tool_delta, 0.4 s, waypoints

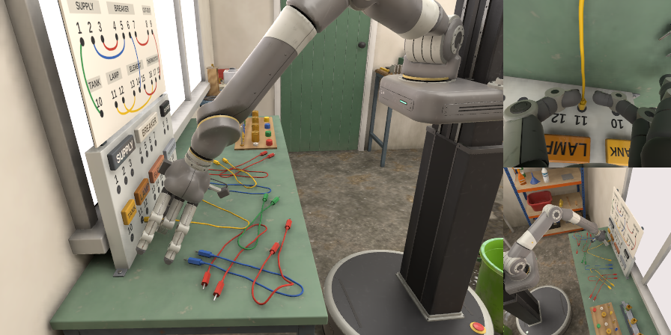R -229 436 662, -54 84 -3, 10 3 -99, 16, tips 0 -21 158, 30 114 165, 0 19 161, -30 114 165. Camera 479, -2 41 91, 100 4 0

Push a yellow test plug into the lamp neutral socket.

R500500500500500500489t500506500i500510492m500495500r500511492
